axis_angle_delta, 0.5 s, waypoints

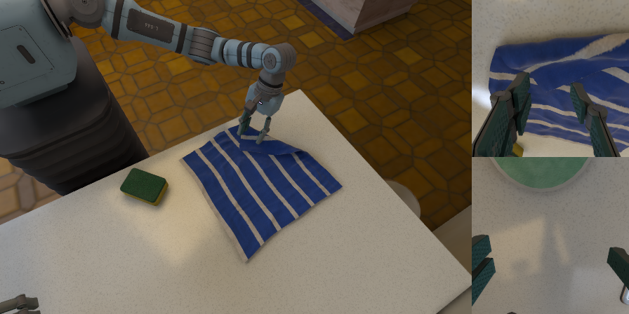R 553 -212 77, 0 0 -100, 0 -100 0, 120. L 398 458 34, 8 -33 -94, 93 36 -5, 46. Camera 758 193 678, -43 25 -87, 52 85 -1

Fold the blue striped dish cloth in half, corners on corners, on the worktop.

right position: -0.1 0.0 0.0; rotation: 0.31 0.87 -0.38 0.1
left position: 0.5 -1.0 -3.3; rotation: -0.39 0.83 -0.40 1.8; gripper: 4.3
